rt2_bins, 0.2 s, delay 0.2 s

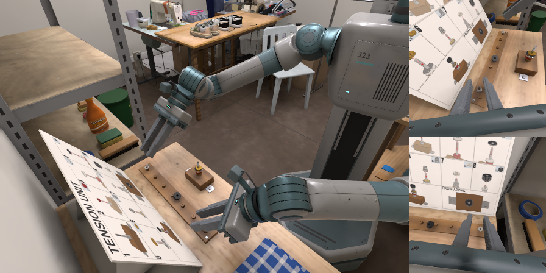R 700 -498 102, 73 -16 -66, -22 -98 0, 28. L 774 -238 51, 20 -70 -68, -96 -27 0, 29. Base. Camera 1024 -2 600, -60 -49 -63, -60 80 -4

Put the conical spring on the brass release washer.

0 128 128 115 128 128 128 199 128 128 128 128 128 128 198 128 128 128
